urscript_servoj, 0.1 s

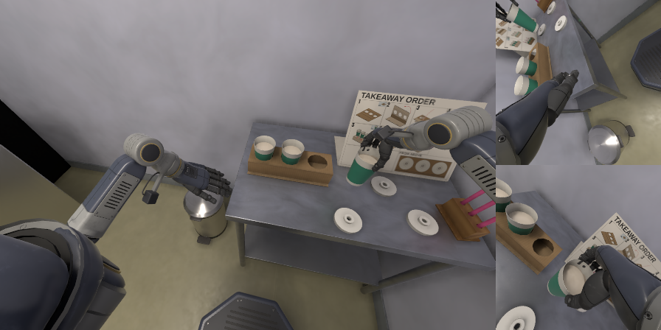R joints 56 80 -79 89 67 -66 21, 579 -262 204, -1 0 -100, 98 20 -1, 68, tips 15 9 125, 21 91 126, 4 92 125, -13 88 122, -27 87 110. L joints 76 47 -77 109 67 -90 -56, 405 250 102, 11 22 -97, -25 95 19, 29, tips 56 -104 74, 27 -143 97, 5 -153 101, -18 -145 97, -40 -123 85. Torso joints 591. Base. Camera 109 16 648, 63 14 -77, 21 -98 0
servoj([0.9855, 1.3919, -1.3817, 1.5559, 1.1699, -1.1473, 0.3626]) # right
rq_move(74) # right
set_thumb([0.015, 0.009, 0.125]) # right
set_index([0.021, 0.091, 0.126]) # right
set_middle([0.004, 0.092, 0.125]) # right
set_ring([-0.013, 0.088, 0.122]) # right
set_little([-0.027, 0.087, 0.110]) # right
servoj([1.3261, 0.8132, -1.3482, 1.9014, 1.1653, -1.5675, -0.9762]) # left
rq_move(177) # left
set_thumb([0.056, -0.104, 0.074]) # left
set_index([0.027, -0.143, 0.097]) # left
set_middle([0.005, -0.153, 0.101]) # left
set_ring([-0.018, -0.145, 0.097]) # left
set_little([-0.040, -0.123, 0.085]) # left
set_torso([0.591])
set_base([0.000, 0.000, 0.0000])

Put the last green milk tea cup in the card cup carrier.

servoj([0.8306, 1.4048, -1.3706, 1.4481, 1.1676, -1.1282, 0.3417]) # right
rq_move(114) # right
set_thumb([0.015, 0.024, 0.124]) # right
set_index([0.020, 0.083, 0.127]) # right
set_middle([0.005, 0.087, 0.125]) # right
set_little([-0.027, 0.089, 0.109]) # right
servoj([1.3270, 0.8132, -1.3479, 1.9023, 1.1662, -1.5681, -0.9762]) # left
set_index([0.027, -0.143, 0.098]) # left
set_middle([0.005, -0.153, 0.102]) # left
set_ring([-0.017, -0.145, 0.097]) # left
set_base([0.000, 0.000, -0.0001])
